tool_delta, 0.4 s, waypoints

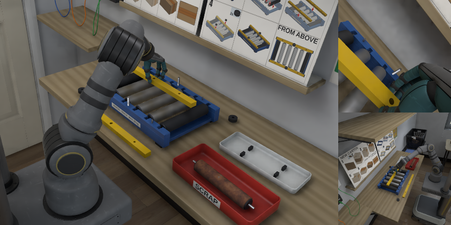R -16 643 1148, 1 100 -3, 75 1 66, 19, tips 13 21 105, 18 53 106, 3 54 105. Base. Camera 766, 3 56 83, 100 -5 0

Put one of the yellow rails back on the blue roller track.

R500599503499500500485t502514496i499490497m500497499 B500500500
